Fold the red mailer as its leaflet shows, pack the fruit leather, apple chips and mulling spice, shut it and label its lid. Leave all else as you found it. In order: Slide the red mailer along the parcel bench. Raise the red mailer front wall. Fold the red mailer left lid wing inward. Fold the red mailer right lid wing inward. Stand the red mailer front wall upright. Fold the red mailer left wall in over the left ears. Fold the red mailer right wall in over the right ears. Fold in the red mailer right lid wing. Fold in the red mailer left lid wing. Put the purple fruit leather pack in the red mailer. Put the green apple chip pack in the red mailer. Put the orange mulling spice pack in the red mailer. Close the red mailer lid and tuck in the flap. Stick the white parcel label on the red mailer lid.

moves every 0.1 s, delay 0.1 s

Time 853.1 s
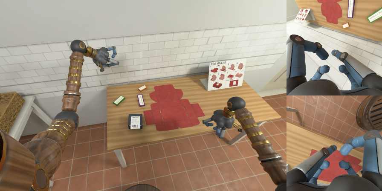C549 R628711360500600500402500517015t500499679i534500632m500534632r466500632e636645255 L449641457558569544463570439015t500500678i534500632m500466632r466500633e407637331

L484497488505511501500e475489496
L484498488504510501500e476489495
L484499487504509501500e476489495
Rt500499500 L484500486504509501500e477490494
L483501486503509501500e479490494
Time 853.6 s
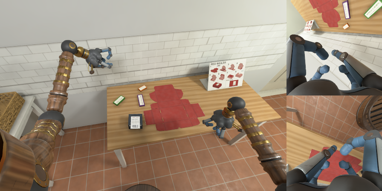C549 R628711360500600500402500517015t500500679i534500632m500534632r466500632e636645255 L441640451564567538450574455015t500500678i534500632m500466632r466500633e393632327

Rt500500499 L483502486503508500500e481490494
L484502486502507500500e482490494
L485502486502507500500e483490494
L485503486502506500500e484491494
Rt500500501 L485503487502505500500e485492493
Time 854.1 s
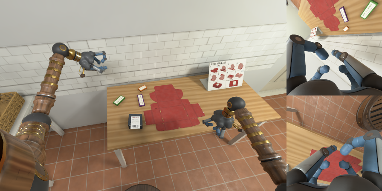C549 R629711360500600500402500517014t500500678i534500632m500534632r466500632e636645255 L432641444568566532443575467015t500500678i534500632m500466632r466500633e382628321

L487503487502505500500e486492494
L488503487501505499500e488493495
L488503488501504499500e489493495
L489503489501504500500e490494495
Rt500499500 L490502489501503500500e491494496
